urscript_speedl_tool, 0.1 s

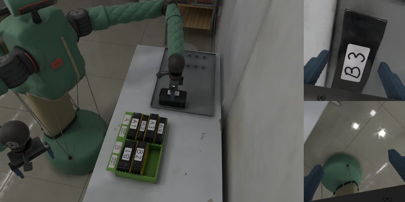R -428 870 444, 0 100 1, -75 0 -66, 110. L 126 1009 956, 0 100 0, 19 0 98, 84. Camera 1104, 1 75 66, 100 -1 0

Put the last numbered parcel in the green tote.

speedl(in_tool([0.000, 0.000, 0.000, 0.00, 0.00, 0.00]), a=5) # right
rq_move(0) # right
speedl(in_tool([-0.004, -0.002, -0.007, 0.00, 0.00, 0.00]), a=5) # left
rq_move(148) # left
